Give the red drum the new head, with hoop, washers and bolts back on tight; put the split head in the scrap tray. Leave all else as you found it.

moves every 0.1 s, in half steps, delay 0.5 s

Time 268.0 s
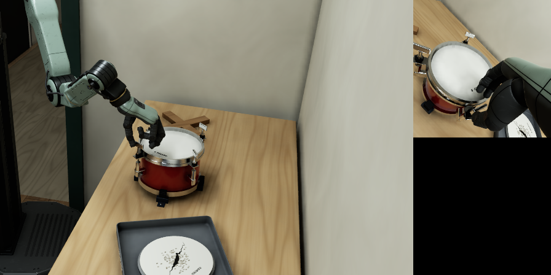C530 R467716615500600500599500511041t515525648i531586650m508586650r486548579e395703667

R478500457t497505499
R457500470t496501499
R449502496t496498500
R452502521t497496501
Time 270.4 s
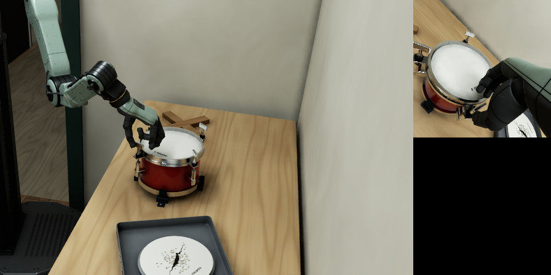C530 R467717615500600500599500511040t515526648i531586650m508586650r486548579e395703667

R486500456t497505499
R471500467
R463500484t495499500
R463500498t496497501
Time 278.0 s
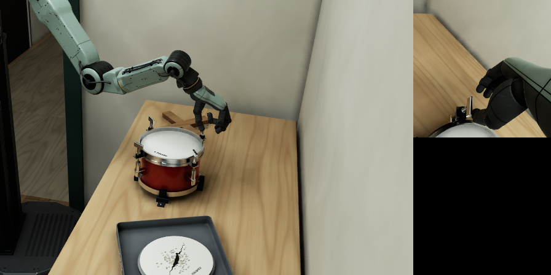C530 R520716647500600500599500510035t518531648i531586650m508586650r486548579e423693678

R537500469t503505500
R516500454t501507499
R492500451t498506499
R468500461t496504499
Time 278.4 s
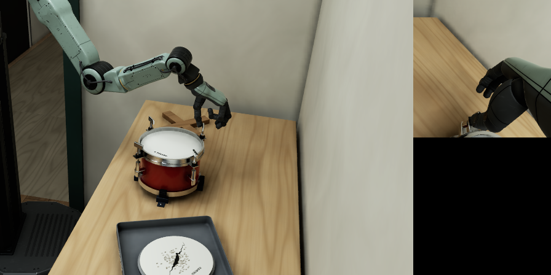C530 R523716656500600500599500511045t517521649i531586650m508586650r486548579e422695683

R451500478t495500500
R449502507t495497500
R460502531t497495501
R483502547t499494501
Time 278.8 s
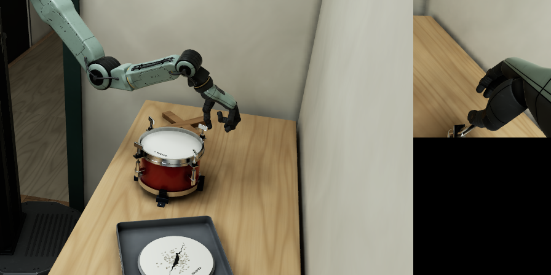C530 R529717650500600500599500510039t524527649i531586650m508586650r486548579e428689680

R507502551t501494501
R529502539t503496501
R546502522t505499501
R549500495t505503500
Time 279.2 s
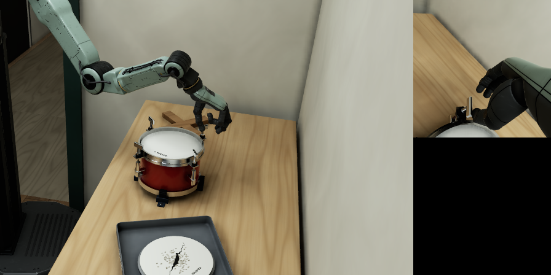C530 R520716647501600500599499510035t517532647i531586650m508586650r486548579e423693678

R542498471t504506500
R517498453t501507499
R493500449t499506499
R474500461t496504499
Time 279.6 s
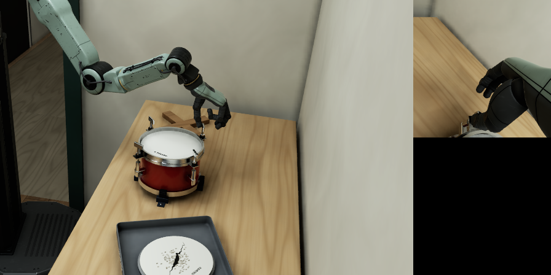C530 R522717656500600500599500511045t516521649i531586650m508586650r486548579e422695683

R463500475
R462502494t495498500
R466502509t497495501
R476502516t498494501
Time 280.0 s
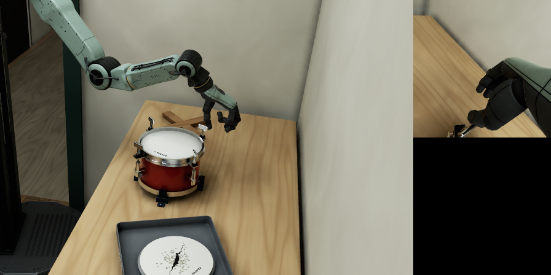C530 R529717650500600500599500510039t524527649i531586650m508586650r486548579e428689680

R483502517t500494501
R491500519t501495501
R495500520t502496501
R502500521
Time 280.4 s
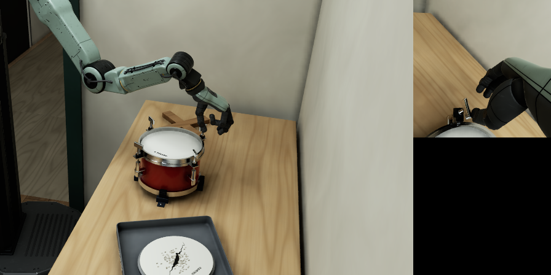C530 R522717646500600500599500510035t519532648i531586650m508586650r486548579e424691678

R508500521t503498500
R515500522t504499500
R520500522t507501500
R523498525t509505500
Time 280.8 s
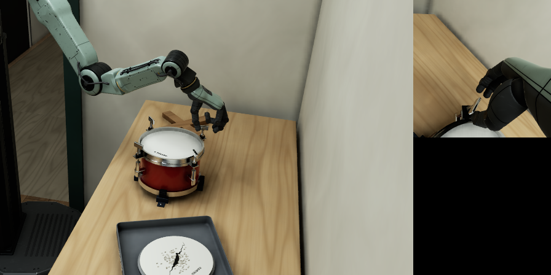C530 R519717649500600500599500511040t516526649i531586650m508586650r486548579e421695680

R523498525t512509500
R522500524t514514500
R519500521t516520499
Rt518525499
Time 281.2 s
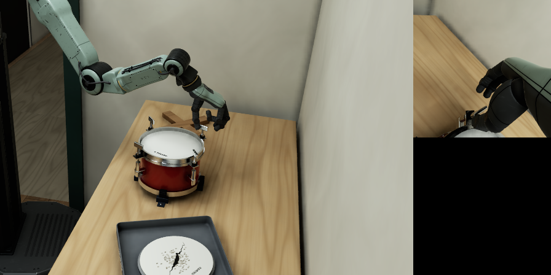C530 R520717653500600500599500511047t512519649i531586650m508586650r486548579e421695682

Rt520529498
Rt521532497
Rt522535496
Rt523537495
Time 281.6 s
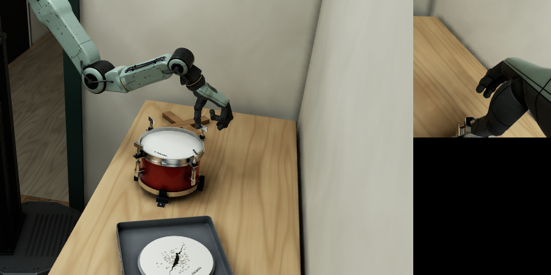C530 R523717654500600500599500511057t510510648i531586650m508586650r486548579e424694683

Rt524540493
Rt524542492
Rt524543491
Rt524545490
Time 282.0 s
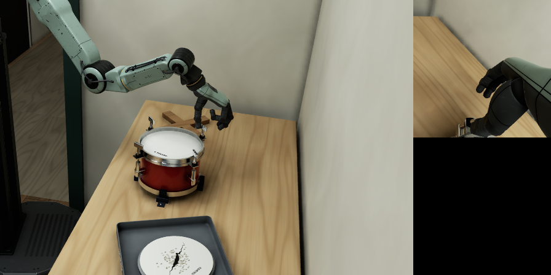C530 R523717654499600499599501511056t512511649i531586650m508586650r486548579e424693683

Rt524544489
Rt524544489
R517498522t525538490i500506500m500506500
R512498517t525535491i500510500m500510500
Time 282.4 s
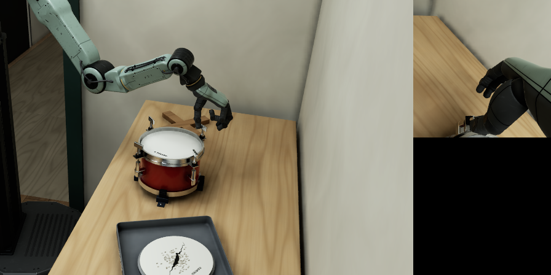C530 R522717654499600499599501512053t514514649i531586650m508586650r486548579e424693682

R502496510t525533491
R490494502
R486478500t521528492
R487448505t518522493
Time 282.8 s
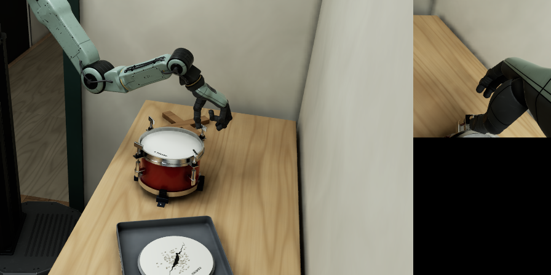C530 R522717653499600499599501512050t516516649i531586650m508586650r486548579e424693682

R483422506t513517495
R466418498t496495502
R450428488t486476507
R445438486t483474506
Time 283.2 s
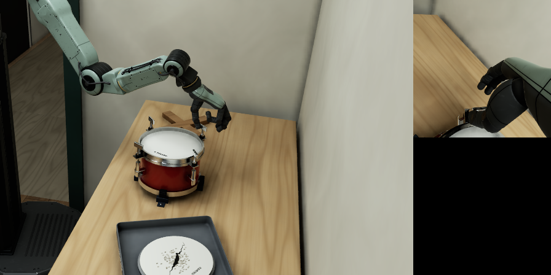C530 R519717651500600499599500512049t525527647i531595650m508595650r486548579e422695681

R452450490t486482503
R463462495
R479476499t496497500
R492490500
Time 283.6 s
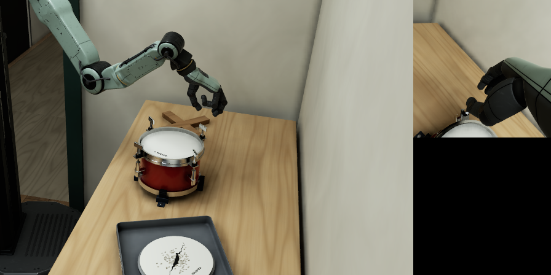C530 R513702652501600499599499511037t537540644i531596650m508596650r486548579e422693679

R499498501
hold
hold
hold
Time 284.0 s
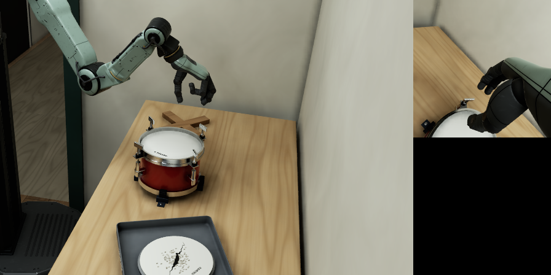C530 R504692650501600500599499511059t520517649i531596650m508596650r486548579e421693676

hold
hold
hold
hold
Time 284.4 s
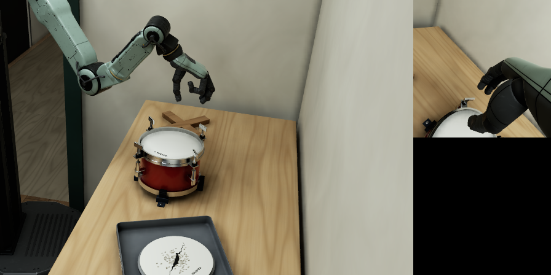C530 R503691650500600500599500510059t520517649i531596650m508596650r486548579e421693676

hold
hold
hold
hold
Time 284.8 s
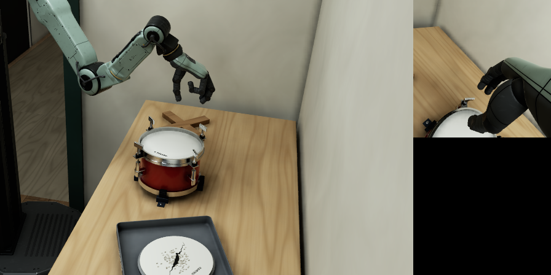C530 R503691650500600500599500511059t520517649i531596650m508596650r486548579e421693676

hold
hold
hold
hold
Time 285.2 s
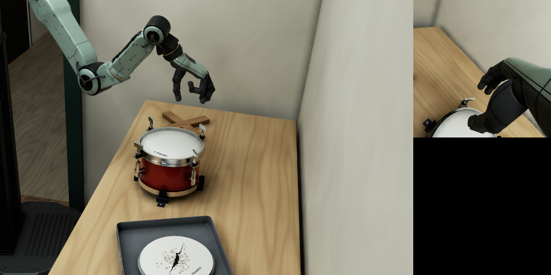C530 R503691650500600500599500511059t520517649i531596650m508596650r486548579e421693676

done
